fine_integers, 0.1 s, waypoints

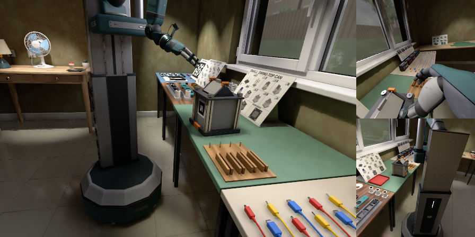R 453 218 1028, 28 71 -64, 93 -36 0, 75, tips 15 2 124, 24 92 126, 7 92 125. Base. Camera 1138 -297 1095, -78 51 -36, 53 85 5
45257,21762,102782,-20482,-14021,-9532,7466,1506,204,12427,2397,9165,12556,671,9175,12529,0,0,0

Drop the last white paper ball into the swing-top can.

45181,21583,102987,-20456,-14078,-9531,7463,1512,204,12428,2393,9187,12554,673,9284,12531,4,0,2
